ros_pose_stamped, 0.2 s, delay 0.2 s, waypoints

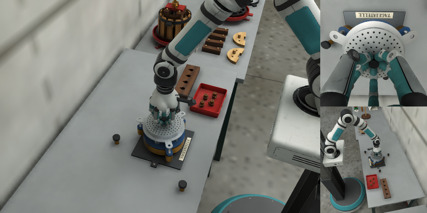R 532 90 139, 1 0 -100, 77 64 0, 15, tips 0 -15 145, 15 -5 145, 10 13 145, -9 13 146, -14 -5 145. Base. Camera 230 870 1010, 27 -67 -69, -92 -39 2
pose: {position: {x: 0.5321, y: 0.0903, z: 0.1394}, orientation: {x: 0.422, y: 0.907, z: 0.000, w: 0.003}}
gripper: {position: 0.0151}
thumb: {thumb_x: 0.0000, thumb_y: -0.0153, thumb_z: 0.1453}
index: {index_x: 0.0153, index_y: -0.0045, index_z: 0.1453}
middle: {middle_x: 0.0097, middle_y: 0.0125, middle_z: 0.1454}
ring: {ring_x: -0.0092, ring_y: 0.0125, ring_z: 0.1457}
little: {little_x: -0.0142, little_y: -0.0045, little_z: 0.1453}
base: {forward: 0.0000, left: 0.0000, turn_left: 0.000}

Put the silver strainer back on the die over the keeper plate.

pose: {position: {x: 0.5286, y: 0.0919, z: 0.1309}, orientation: {x: 0.418, y: 0.908, z: -0.001, w: 0.001}}
gripper: {position: 0.0011}
thumb: {thumb_x: 0.0000, thumb_y: 0.0060, thumb_z: 0.1309}
index: {index_x: -0.0148, index_y: 0.0047, index_z: 0.1221}
middle: {middle_x: -0.0091, middle_y: -0.0128, middle_z: 0.1227}
ring: {ring_x: 0.0105, ring_y: -0.0127, ring_z: 0.1217}
little: {little_x: 0.0151, little_y: 0.0053, little_z: 0.1218}
base: {forward: 0.0001, left: -0.0004, turn_left: 0.000}
